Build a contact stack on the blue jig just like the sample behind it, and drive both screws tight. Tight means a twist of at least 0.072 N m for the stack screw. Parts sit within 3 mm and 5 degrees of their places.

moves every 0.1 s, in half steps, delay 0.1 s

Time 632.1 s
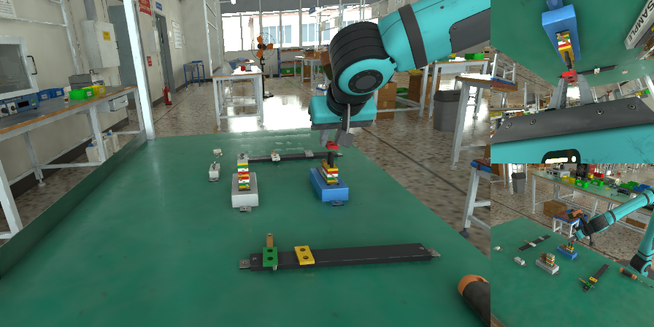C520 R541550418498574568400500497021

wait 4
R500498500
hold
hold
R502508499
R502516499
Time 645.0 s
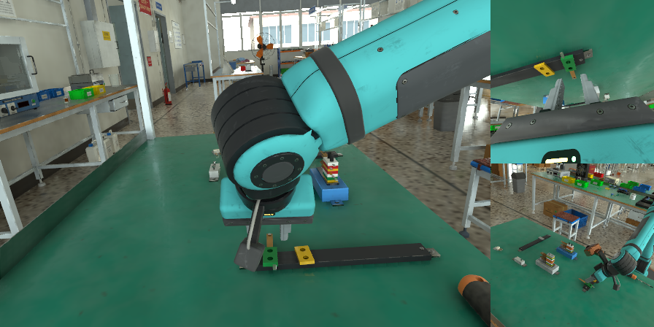C520 R504567358503582557400500505032

hold
R503514500
R503528500
R501538502
R501534502
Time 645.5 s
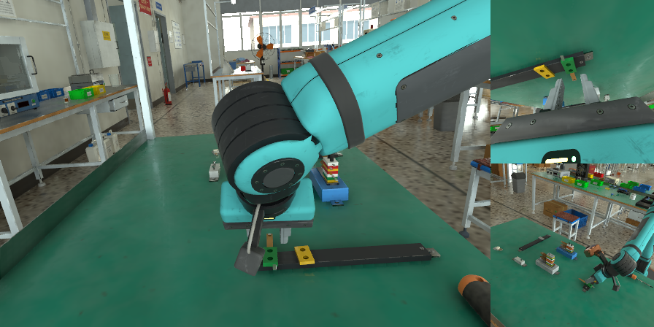C520 R504569358503582557400500505032

R501524502
R503514500
hold
hold
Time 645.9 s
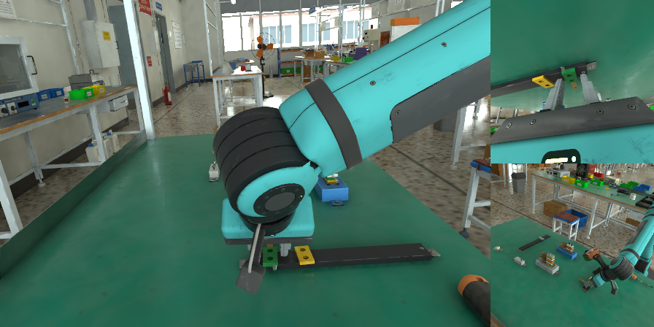C520 R504574358503582557400500505032

hold
R503498500500500500483
hold
hold
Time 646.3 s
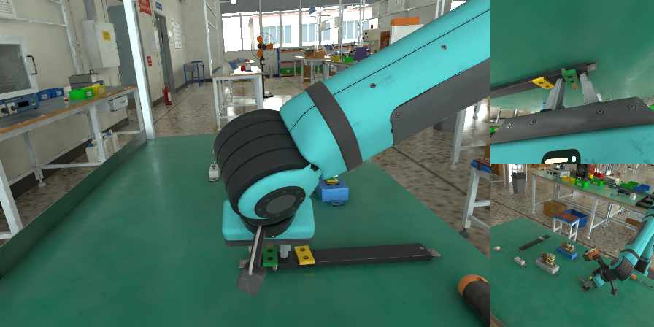C520 R504574358503582557400500505021

hold
R500496500501500502493
R500488500501500502504
R501472502
R505448504
R509424511
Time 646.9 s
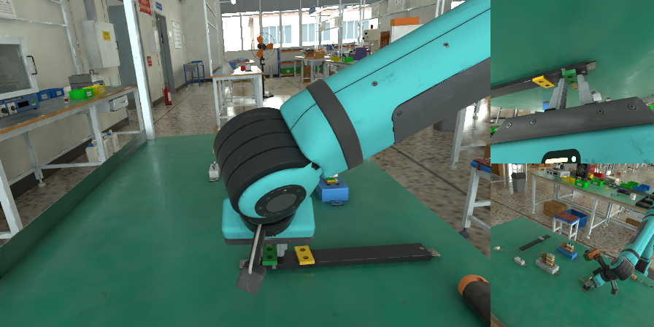C520 R504573358502582558400500505021

R518404527500498500500
R531394547
R545402571500496500500
R558422592500496500500
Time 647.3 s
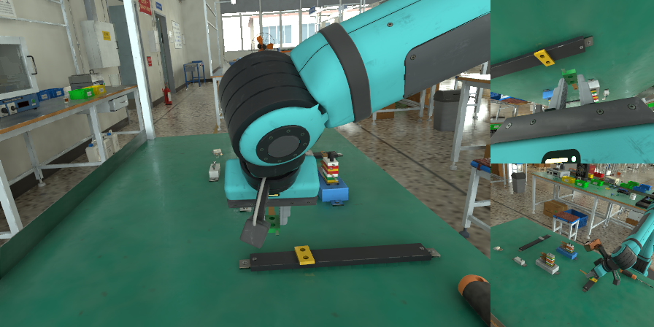C520 R507557363502582558400500504021

R565448604500496500500
R571468612500496500500
R571482615500496500500
R573490615502496499500
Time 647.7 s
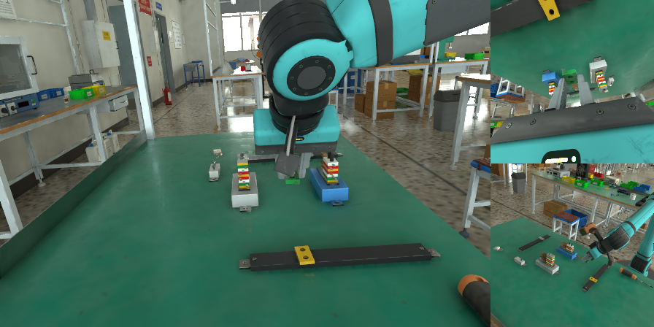C520 R516549378501582557400500501021

R572496616502496499500
R573496615503496500500
R573498615501496502500
R571498612501496502500
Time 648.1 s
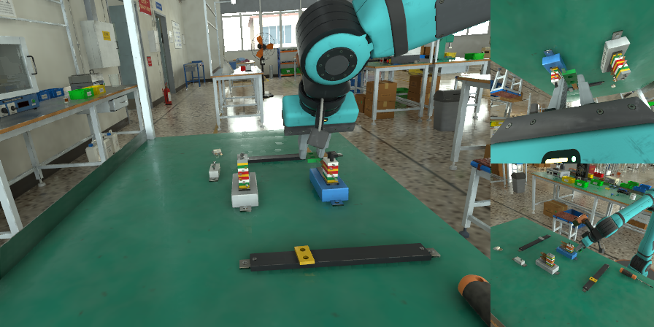C520 R528548397500582557400500499021

R563502598
R551504579
R535508552502500499500
R522510529
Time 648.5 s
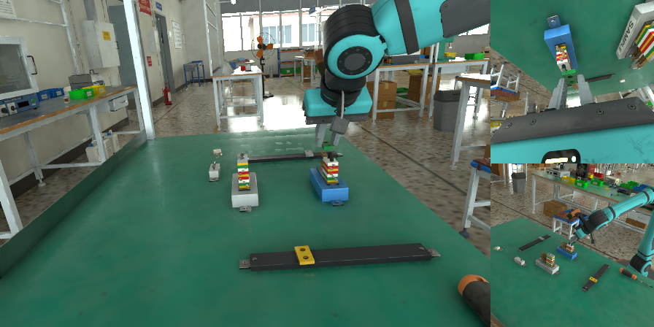C520 R539549416498582557400500497021

hold
R504502505
R503498500
hold
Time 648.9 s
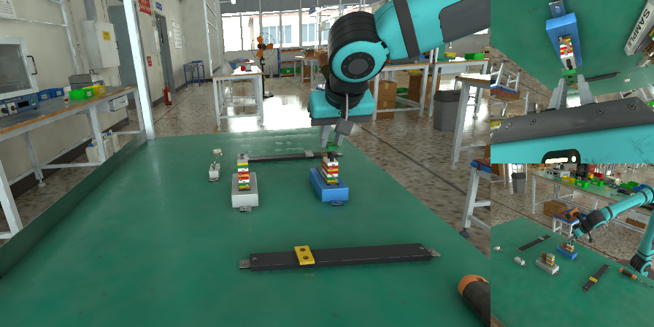C520 R541550419499582557400500497021

hold
hold
R500506497
R500514497
R502518499500502500500
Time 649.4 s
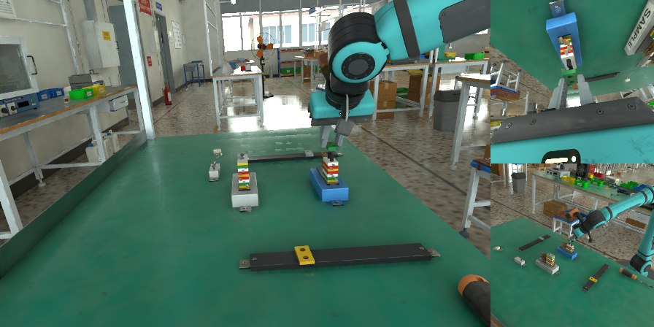C520 R541551419499582557400500497021

R502514499
R502512499
R502510499
R502514499
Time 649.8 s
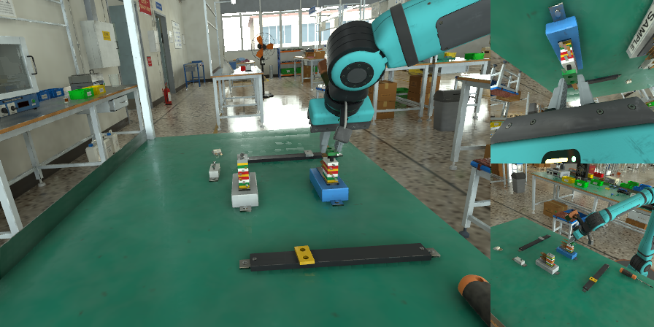C520 R541554419499582557400500498021

R502516499
R502516499
R502512499
hold
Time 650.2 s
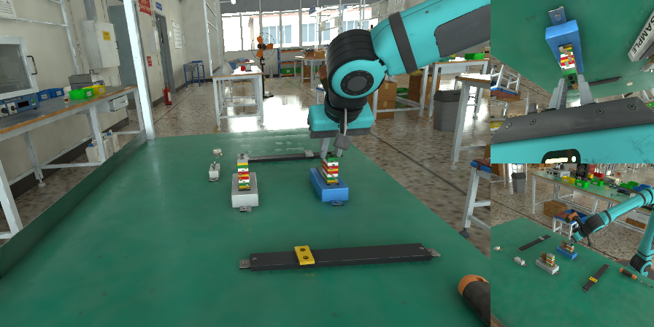C520 R541557419499582557400500498021

hold
hold
R502498499500500500511
hold
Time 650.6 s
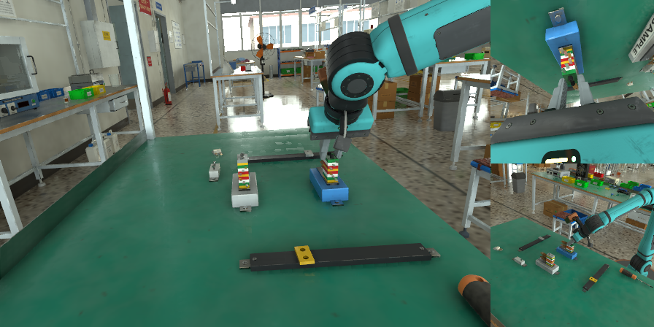C520 R541557419499582557400500498023

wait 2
R502494499
R500482497
R500468493
R491452472
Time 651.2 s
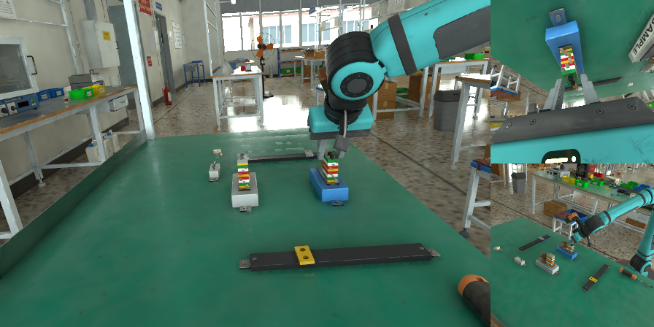C520 R541557419499582557400500498032

R480446445
R467456412
R457470389500498500500
R452486375
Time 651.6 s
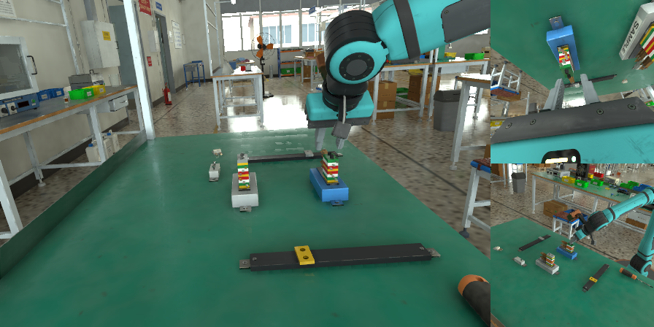C520 R538549411499582557400500498032

R451494371500496500500
R450500369
R450502369498496501500
R450510369498496501500
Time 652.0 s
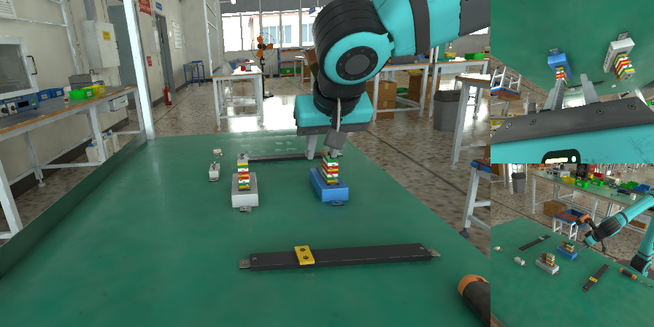C520 R530548391498582558400500496032

R453522373
R454544381498496501500
R458564393497496500500
R469578420
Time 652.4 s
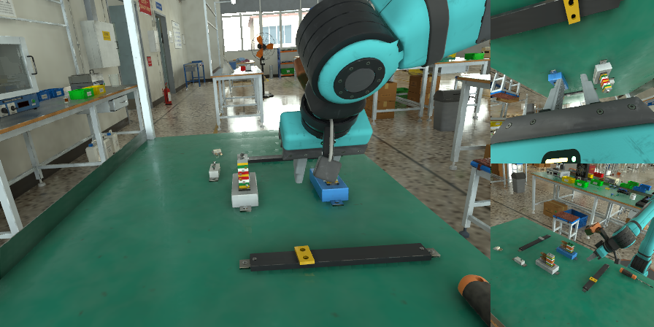C520 R521551369497582558400500494032

R480578447
R491564475498498501500
R497542490
R502522496
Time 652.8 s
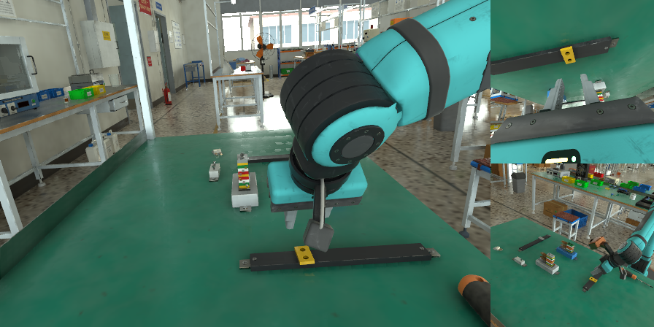C520 R517564358496582557400500493032

R502510499
hold
hold
hold
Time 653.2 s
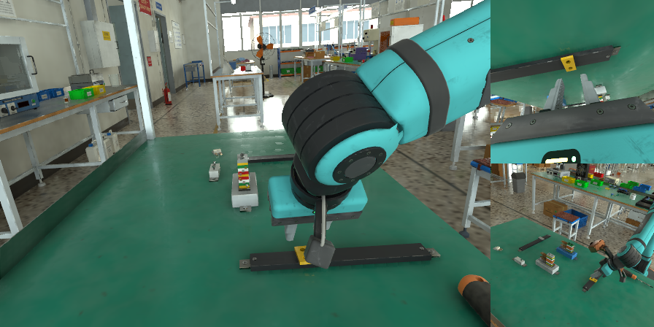C520 R517567358495582557400500492032

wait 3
R504496502
hold
hold
R501498502
hold
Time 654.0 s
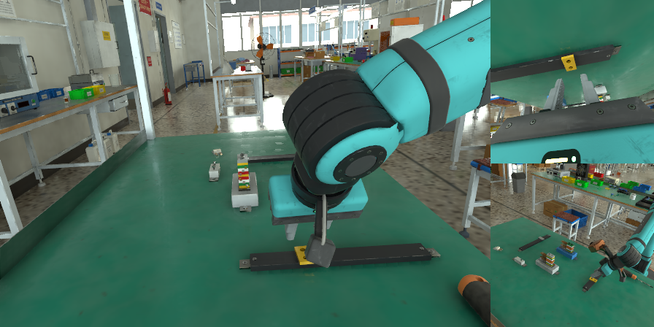C520 R517567358495582557400500492032

hold
R502514499
R502528499
R502536499
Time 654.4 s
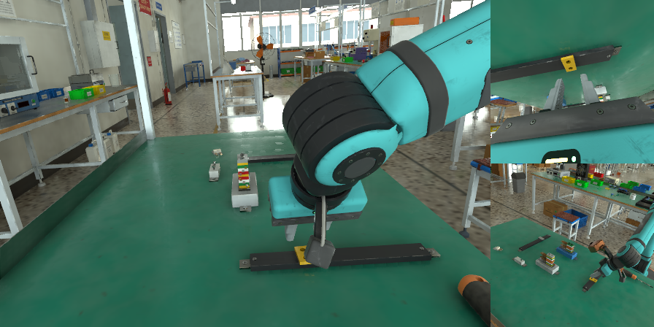C520 R517568358496582557400500493032

R500532500
R500522500
R503516500
hold
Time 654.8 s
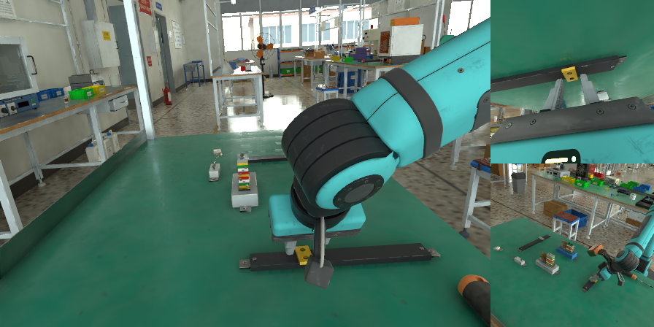C520 R517574358495582557400500493032

R503502500
hold
hold
R500498500500500500483
hold
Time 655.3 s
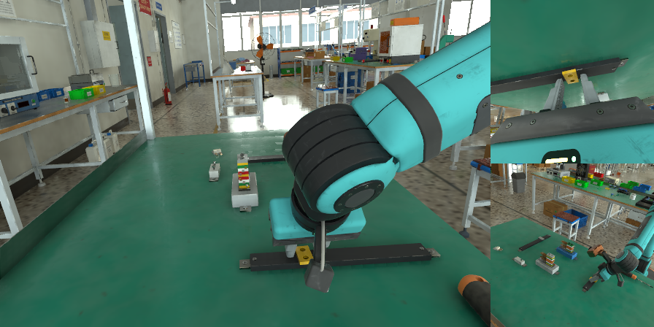C520 R517574358496582557400500492032

hold
hold
R503492500
R503482500500500500493
R504462502500500500504
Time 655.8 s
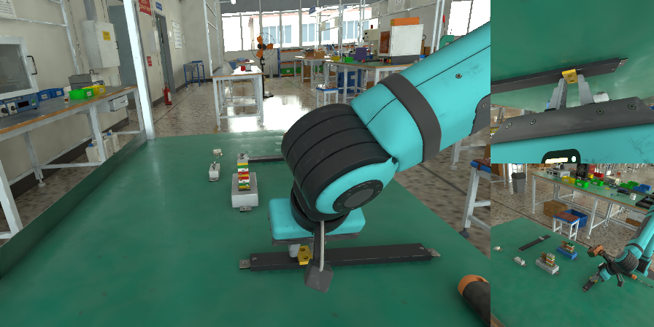C520 R517574358496582557400500492021

R505440506
R509418518
R516402533
R524402555500502500500
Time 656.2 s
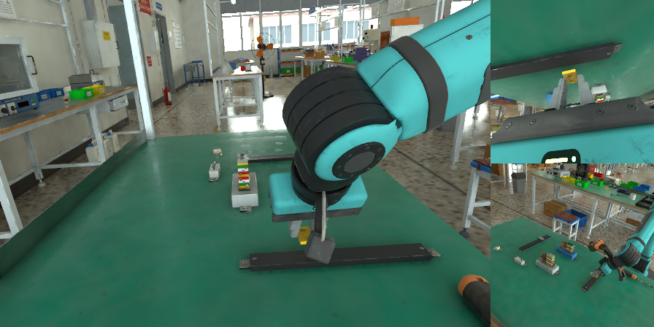C520 R517564359496582557400500492021

R533412578
R540432595500504500500
R544452607
R547470613501504502500
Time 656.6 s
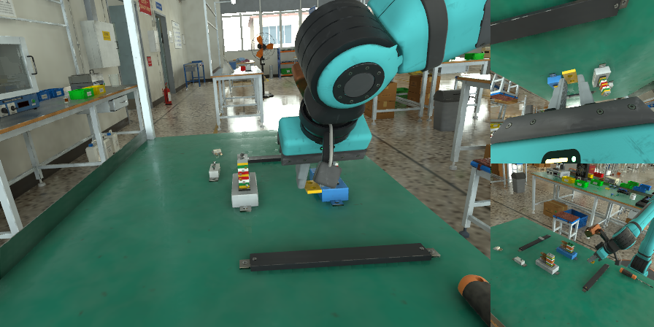C520 R523551372497583556400500494021

R549482616
R550492618503504500500
R550496618
R550498618502504499500
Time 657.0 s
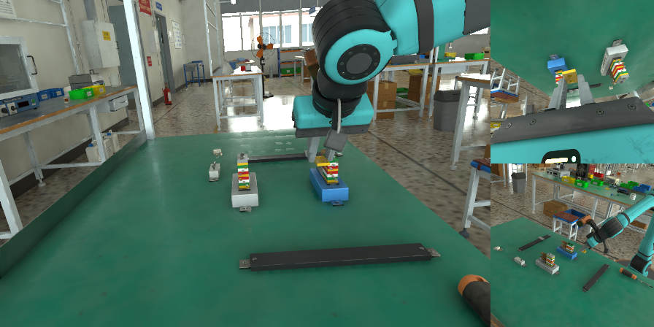C520 R530548392497582557400500496021

R549498616
R544500607
R538504592
R528508566
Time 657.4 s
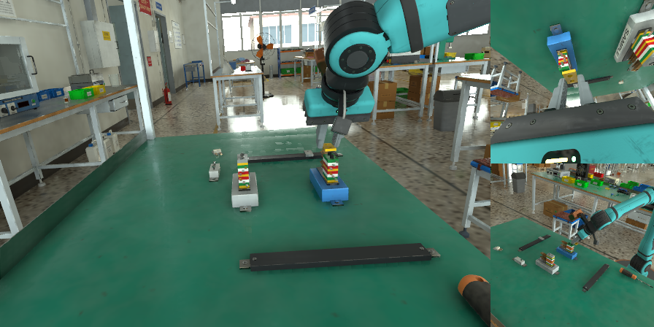C520 R538548411498583556400500497021

R519510541
R510508520
R505504506
hold
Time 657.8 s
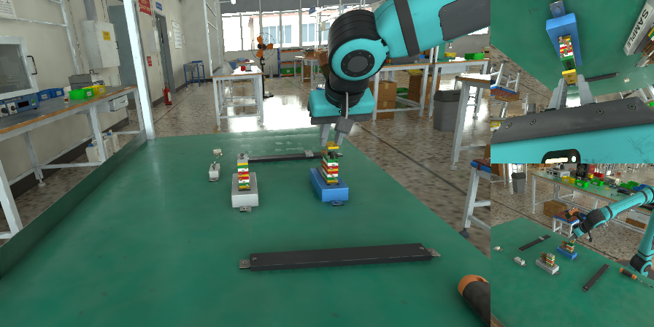C520 R541550419498582557400500497021

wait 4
R502498496
hold
hold
hold
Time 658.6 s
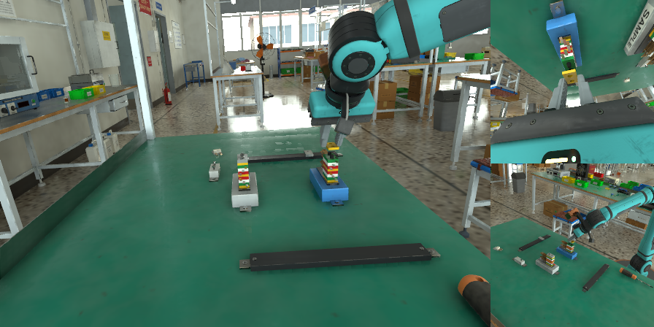C520 R541550418498582557400500497021

hold
R500504500
R500512500
R500518500
R502516499
R502512499501500502500
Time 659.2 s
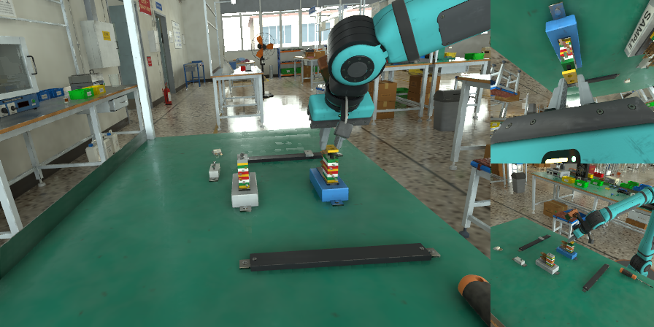C520 R541552419498582557400500497021

R502510499
R502510499
R502510499
hold
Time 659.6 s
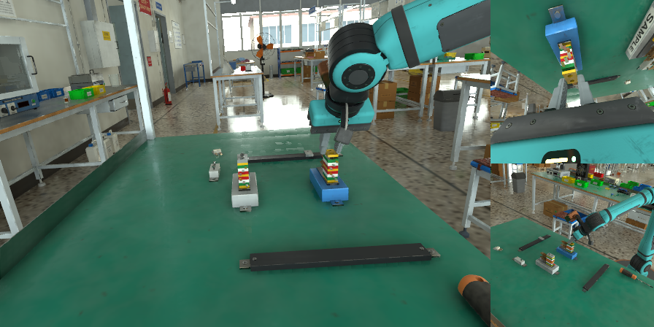C520 R541555419498582557400500497022

hold
R502498499
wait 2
R502498499500500500511
hold
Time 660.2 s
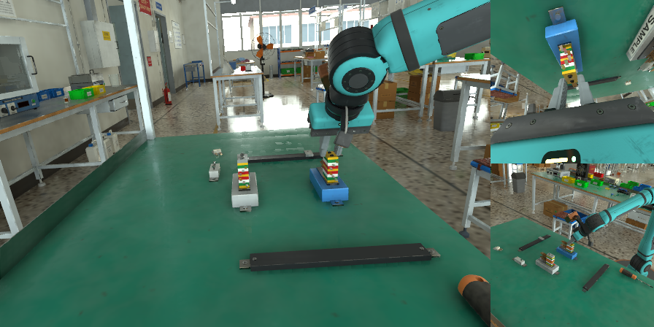C520 R541556419498582557400500497021

hold
hold
R502490499
R503476500
R502462516
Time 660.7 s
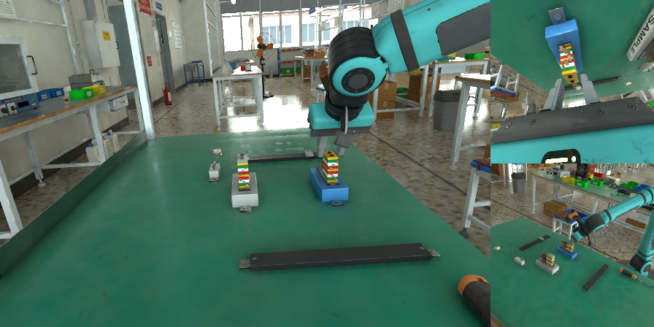C520 R541556419498582557400500497032

R502454542
R500460576
R498472602
R500486621500502500500
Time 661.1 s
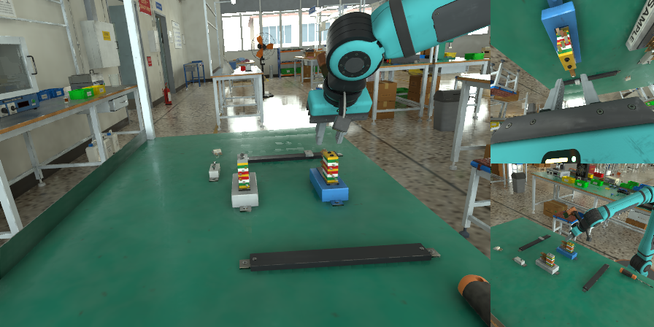C520 R541549424498582557400500497032

R500492628
R502496630503504500500
R502498630
R500506628504504499500
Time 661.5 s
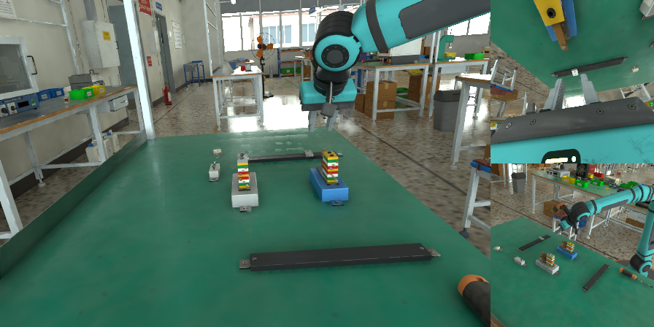C520 R541548446499582557400500498032

R499514627
R500532621
R500552611504502502500
R501568590504502502500
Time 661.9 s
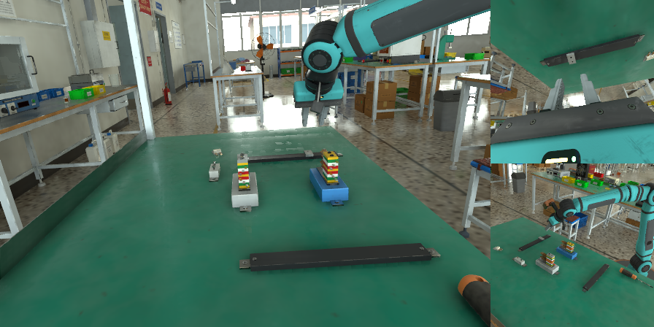C520 R540550467500582558400500500032

R501576560
R500568533503502500500
R501548514
R501526504
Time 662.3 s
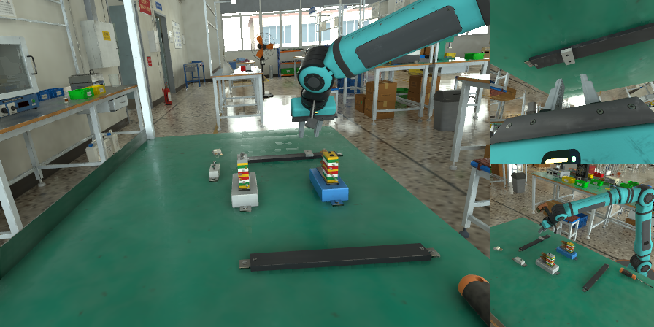C520 R540563480500581559400500501032

R502512499
hold
hold
hold
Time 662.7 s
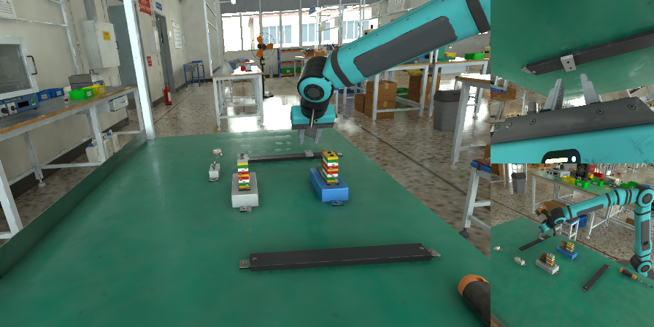C520 R540567481500581559400499501032

hold
R503512498
R503526498
R502536499
R500532497
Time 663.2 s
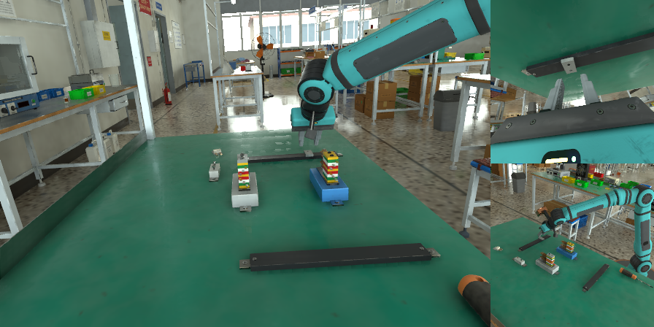C520 R540569481500581559400500501032

R500522497
R500514497
R502506499
hold
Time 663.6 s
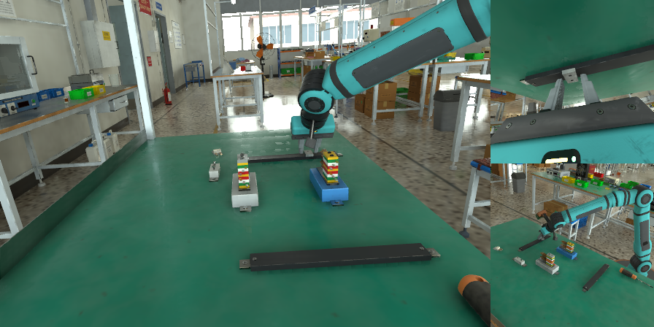C520 R540574481500581559400500501032

hold
hold
R502496499500500500483
hold
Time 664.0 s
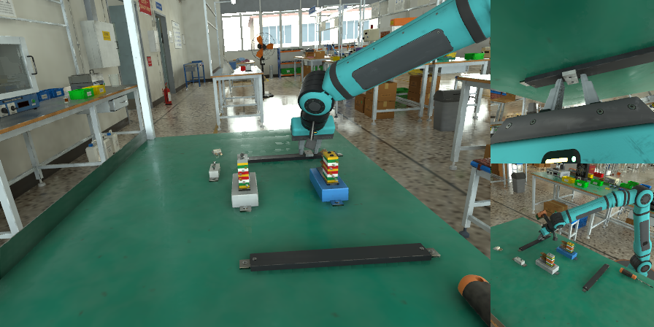C520 R540574481500581559400500501031

hold
hold
R500494497500500500493
R500486497
R502470496
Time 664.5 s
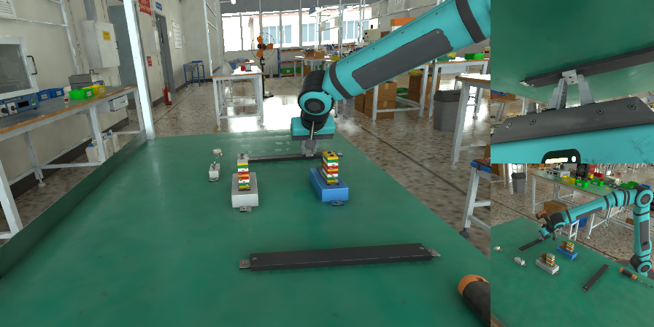C520 R540574481501581559400500501022

R502444493
R502420483
R502400463500498500500
R501392439
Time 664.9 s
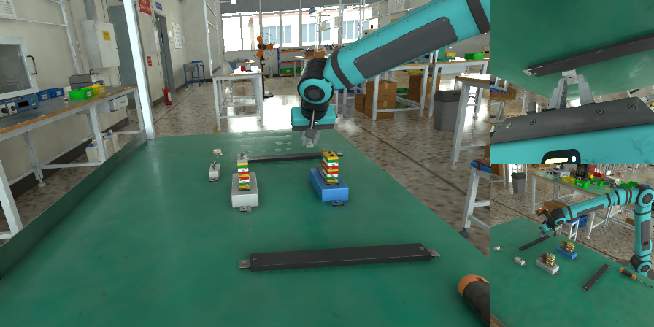C520 R540565480500581559400500501022

R503402409
R505422388500498500500
R503450372
R504470364500496500500
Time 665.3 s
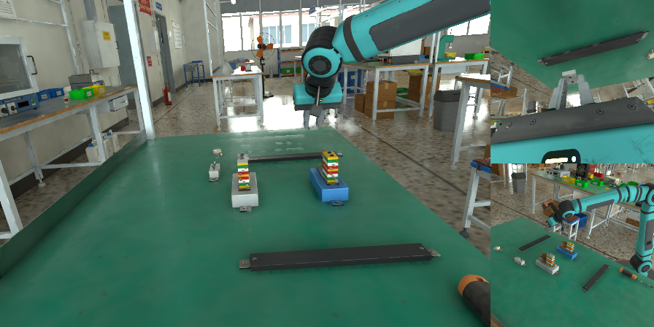C520 R540550465500581559400500500022

R503484359
R503492356500496500500
R504496358
R504500361
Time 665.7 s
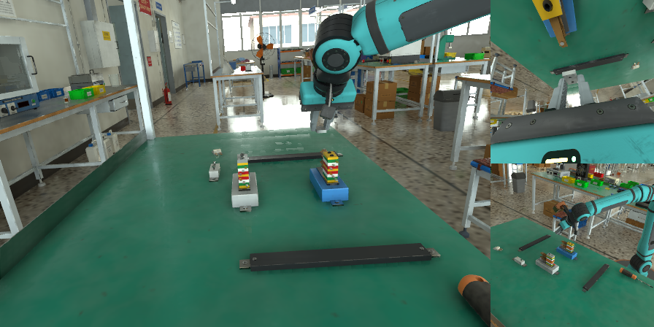C520 R541548441499580560400500498022

R503502379
R502506400
R502510433
R502512460
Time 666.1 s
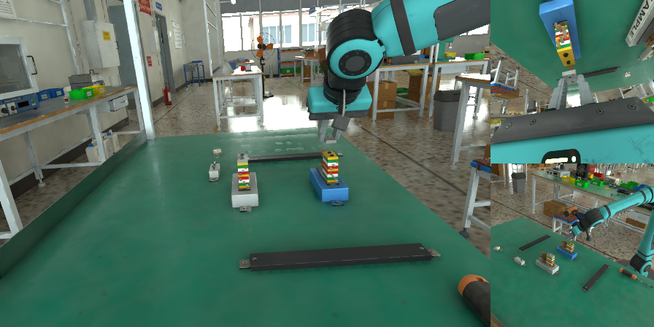C520 R541548422498580560400500498022

hold
hold
R500498497
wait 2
R502506499
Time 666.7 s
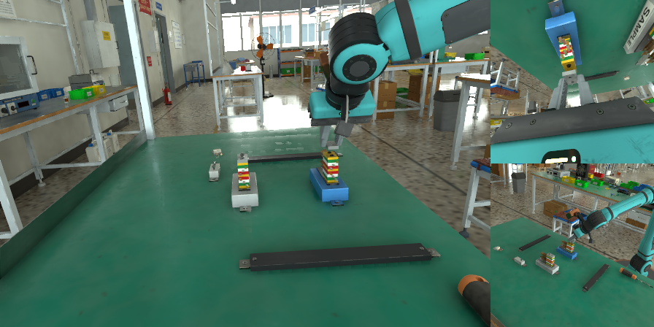C520 R541550418498580559400500498022

R502514499
R502518499
R502516499
R502512499
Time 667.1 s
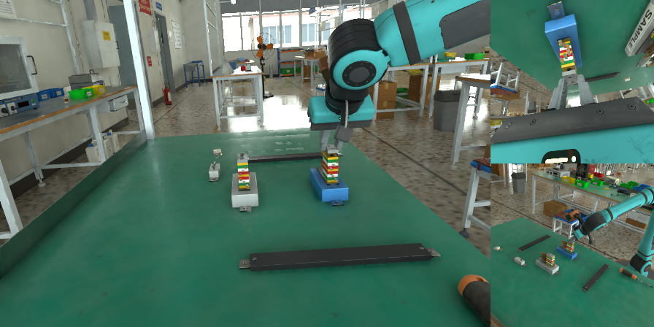C520 R541553418499580559400500498022

R502508499
R502504499
hold
hold
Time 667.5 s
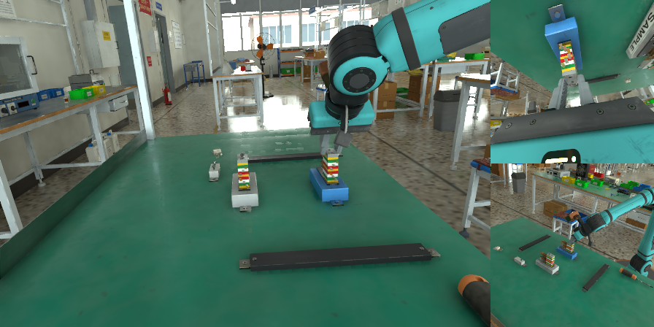C520 R541554418498580559400500498022

hold
R502498499500500500510
R502498499500500500505
hold
hold
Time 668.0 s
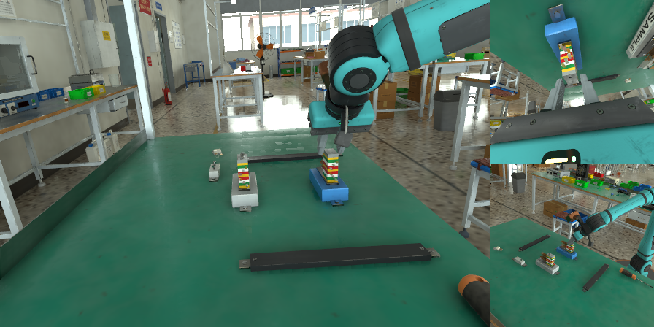C520 R541554418498581559400500498027

R502490499
R502480499
R490468503498500501500
R468460514493500500500
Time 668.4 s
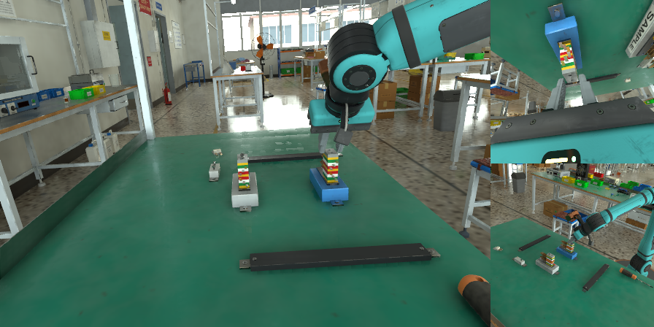C520 R541553418498581559400500498027

R438464530482500499500
R406478545467500500500
R385492553457486493500
R374500556449462483500
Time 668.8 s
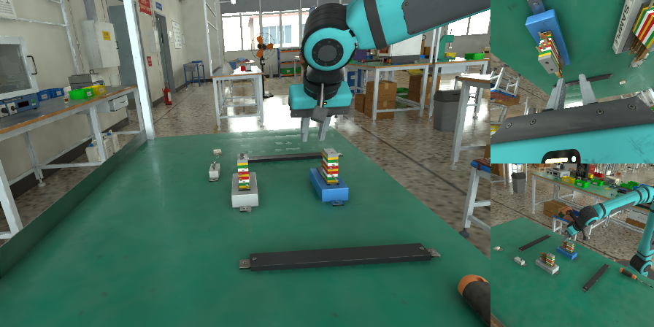C520 R527548425499589546400500496027

R379500555449434476500
R385500551452412474500
R391500548455396477500
R388498548459386483500
